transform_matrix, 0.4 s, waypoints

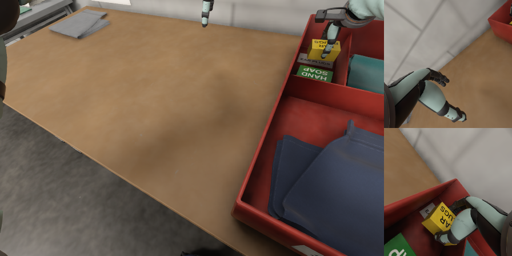R 822 -180 864, 2 -1 -100, 100 -9 2, 44, tips 12 11 104, 17 67 105, 3 67 105. L 701 136 1002, -1 9 -100, -99 -13 0, 71, tips 12 3 105, 18 -81 105, 3 -81 105. Base. Head 17 34. Camera 259 26 1173, 54 24 -81, 28 -96 -10
right matrix: 0.092 0.995 0.023 0.822 0.996 -0.092 -0.006 -0.180 -0.004 0.023 -1.000 0.864; gripper: 0.044; thumb: 0.012 0.011 0.104; index: 0.017 0.067 0.105; middle: 0.003 0.067 0.105
left matrix: 0.130 -0.991 -0.012 0.701 -0.988 -0.131 0.086 0.136 -0.087 0.001 -0.996 1.002; gripper: 0.071; thumb: 0.012 0.003 0.105; index: 0.018 -0.081 0.105; middle: 0.003 -0.081 0.105
base: 0.000 0.000 0.000
head: 0.300 0.600

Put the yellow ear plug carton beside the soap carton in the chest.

right matrix: 0.092 0.996 0.010 0.821 0.996 -0.092 0.000 -0.180 0.001 0.010 -1.000 0.838; gripper: 0.029; thumb: 0.013 0.036 0.099; index: 0.017 0.050 0.102; middle: 0.003 0.058 0.103
left matrix: 0.130 -0.991 -0.012 0.700 -0.988 -0.131 0.086 0.136 -0.087 0.000 -0.996 1.002; gripper: 0.070; thumb: 0.012 0.002 0.105; middle: 0.003 -0.080 0.105
